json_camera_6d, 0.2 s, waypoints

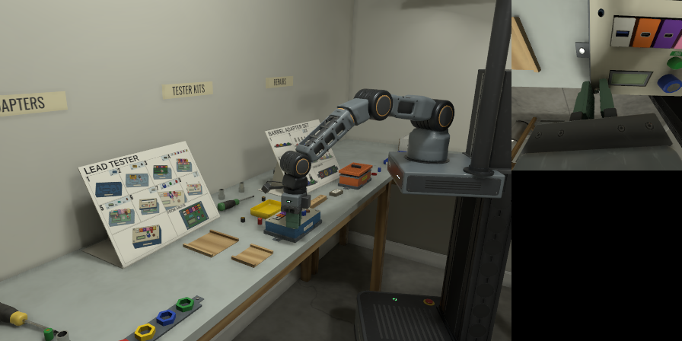R 117 161 1170, 0 96 28, 39 -25 88, 13. Base. Camera 540, -1 -96 -28
{"arm": {"position": [0.117, 0.161, 1.170], "rotation": [-0.919, -0.109, 0.378, 0.393, -0.255, 0.883], "gripper": 0.013}, "base": [0.000, 0.000, 0.000]}

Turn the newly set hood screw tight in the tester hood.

{"arm": {"position": [0.117, 0.161, 1.170], "rotation": [-0.973, 0.063, -0.223, -0.231, -0.271, 0.934], "gripper": 0.000}, "base": [0.000, 0.000, 0.000]}
